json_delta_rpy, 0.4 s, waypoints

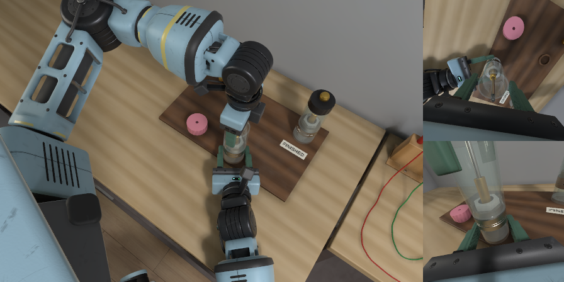R 486 296 37, 33 91 -27, 94 -34 0, 57. L 488 298 149, 0 0 -100, 71 70 0, 67. Base. Camera 310 -16 774, 16 43 -89, 94 -33 1

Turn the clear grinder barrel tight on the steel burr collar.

{"right": {"position": {"x": -0.1, "y": 0.0, "z": 0.3}, "rotation": {"roll": 0.1, "pitch": 0.1, "yaw": 0.0}, "grip": 0.42}, "left": {"position": {"x": -0.2, "y": 0.0, "z": 0.7}, "rotation": {"roll": 0.0, "pitch": 0.0, "yaw": 51.7}, "grip": 0.41}}
